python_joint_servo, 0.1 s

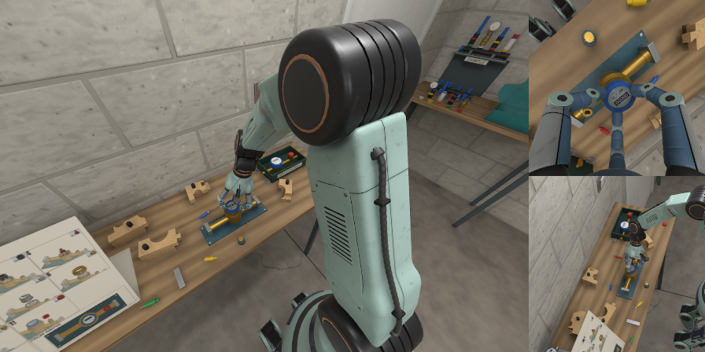R joints 7 15 117 28 42 -51, 418 25 97, 6 29 -96, 92 37 16, 39, tips 0 -25 144, 26 15 147, -23 14 144. Torso joints 266. Base. Camera 38 164 655, 56 -40 -73, -58 -81 0
arm.servo_j([0.115, 0.266, 2.034, 0.482, 0.733, -0.882])
arm.gripper.move(0.039)
arm.move_thumb(0.000, -0.025, 0.144)
arm.move_index(0.026, 0.015, 0.147)
arm.move_middle(-0.023, 0.014, 0.144)
torso.move(0.266)
base.move(0.000, 0.000, 0.000)

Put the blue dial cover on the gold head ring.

arm.servo_j([0.114, 0.269, 2.034, 0.482, 0.730, -0.883])
arm.gripper.move(0.024)
arm.move_thumb(0.001, -0.003, 0.134)
arm.move_index(-0.010, -0.003, 0.120)
arm.move_middle(0.006, -0.002, 0.127)
